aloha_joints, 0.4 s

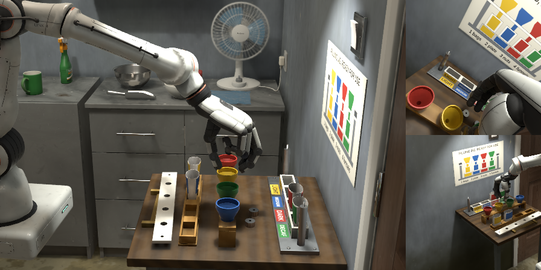R joints -4 6 106 -8 36 -11, 664 68 135, 0 0 -100, 100 9 0, 41, tips 21 35 176, 34 98 178, 9 98 178, -14 57 94, -30 56 84. Torso joints 375. Base. Camera 754 -1206 694, -12 93 -35, 99 13 1
[-0.072, 0.109, 1.845, -0.138, 0.624, -0.187, 0.30, 0.021, 0.035, 0.176, 0.034, 0.098, 0.178, 0.009, 0.098, 0.178, -0.014, 0.057, 0.094, -0.030, 0.056, 0.084, 0.375, 0.000, 0.000, 0.000]

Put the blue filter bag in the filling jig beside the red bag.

[-0.133, -0.108, 2.099, -0.195, 0.591, -0.080, 0.30, 0.021, 0.035, 0.177, 0.034, 0.097, 0.178, 0.009, 0.098, 0.178, -0.014, 0.057, 0.094, -0.030, 0.056, 0.084, 0.375, 0.000, 0.000, 0.000]
